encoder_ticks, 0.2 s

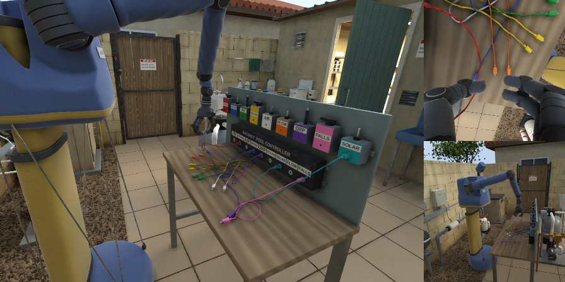R joints 109 -6 -137 100 -39 15 -5, 652 132 152, -7 -1 -100, -95 -31 7, 31, tips 0 -27 159, 15 26 160, -15 26 160. Torso joints 866. Base. Camera 278 -1074 550, 31 89 -33, 94 -33 2
3287,1984,490,3184,1599,2218,1986,31,0,-27,159,15,26,160,-15,26,160,866,0,0,2048

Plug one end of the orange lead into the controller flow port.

3231,1966,455,3153,1620,2183,1921,31,0,-27,159,15,26,159,-15,26,160,867,0,0,2048
